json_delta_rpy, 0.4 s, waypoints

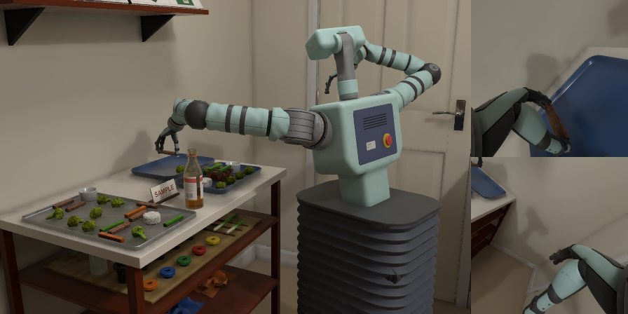R 355 -341 276, 0 0 -100, 100 0 0, 81, tips 13 -10 103, 18 89 104, 3 90 105. L 676 306 80, 0 0 -100, -96 -27 0, 69, tips 13 -1 104, 20 -82 105, 6 -83 105. Base. Camera -819 1306 508, 72 -65 -25, -67 -74 -2

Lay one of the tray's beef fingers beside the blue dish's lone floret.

{"right": {"position": {"x": -0.7, "y": 0.5, "z": 0.4}, "rotation": {"roll": 0.0, "pitch": -0.1, "yaw": 0.0}}, "left": {"position": {"x": 3.6, "y": -3.3, "z": -16.1}, "rotation": {"roll": 0.0, "pitch": -0.4, "yaw": -0.4}, "grip": 0.67, "thumb": {"thumb_x": 0.1, "thumb_y": -6.1, "thumb_z": 0.6}, "index": {"index_x": 0.0, "index_y": 3.0, "index_z": 0.4}, "middle": {"middle_x": -0.1, "middle_y": 2.7, "middle_z": 0.5}}, "base": {"forward": 0.1, "left": -0.2, "turn_left": 0.0}}
